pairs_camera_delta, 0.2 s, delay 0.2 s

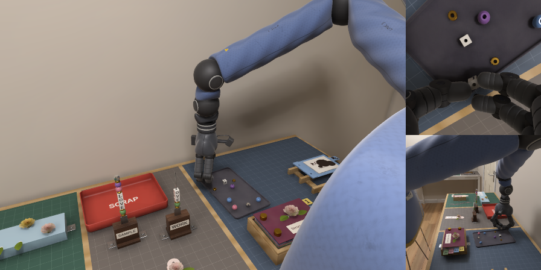R 14 143 989, 1 89 45, -22 44 -87, 3, tips 0 -14 159, 15 14 161, -15 9 159. Camera 609, -1 -89 -46

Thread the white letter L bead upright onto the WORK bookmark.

position x=+0 y=-9 z=-5 grip=-3 thumb thumb_x=+0 thumb_y=+4 thumb_z=-2 index index_x=+0 index_y=-5 index_z=-2 middle middle_x=+0 middle_y=+0 middle_z=+0
